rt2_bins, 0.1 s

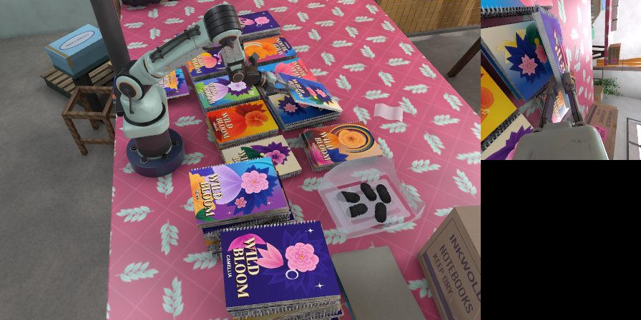R 430 70 136, 84 11 -54, 53 7 84, 8. Camera 127 -778 847, 11 64 -76, 98 -19 -2

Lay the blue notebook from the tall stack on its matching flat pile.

0 125 127 117 129 130 128 194
